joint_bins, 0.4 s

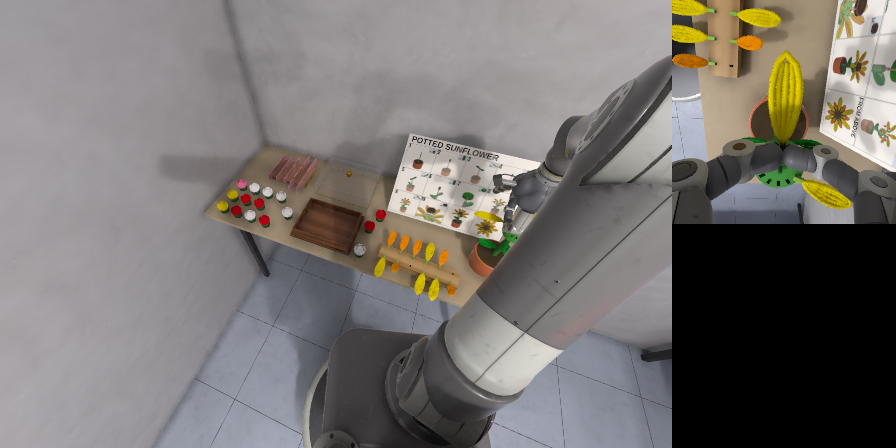R joints 27 18 -7 107 -13 63 -38, 492 -272 229, 4 0 -100, 96 -27 4, 0, tips 0 -13 158, 30 111 168, 0 9 160, -30 111 168. Torso joints 702. Base. Camera 13 164 812, 58 6 -81, 10 -99 0

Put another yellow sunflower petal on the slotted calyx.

136 137 127 118 130 140 113 0 128 128 128 128 128 128 128 128 128 128 128 128 128 128 128 128
